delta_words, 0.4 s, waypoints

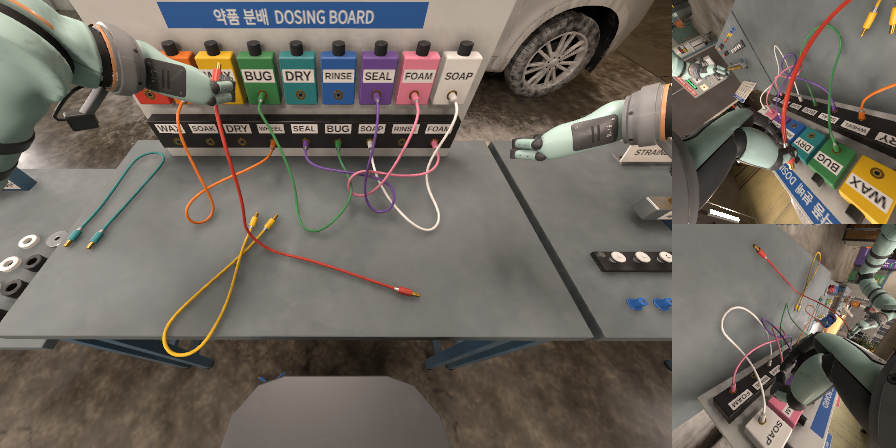R 305 251 340, 1 59 80, -95 27 -18, 0, tips 15 32 90, 16 48 92, 5 37 62. L -191 184 399, -2 34 94, -95 -31 9, 5, tips 16 -37 103, 15 -55 94, 3 -54 107. Base. Head 0 45. Camera 1327, 0 81 58, 100 0 0

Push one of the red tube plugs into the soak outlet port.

R right 0 tipaway 0t500499500i500500500m500500500 L left 125 down 59 away 43 tipnear 11 ccw 1 close 5t501473483i501508498m501513495 B500500500
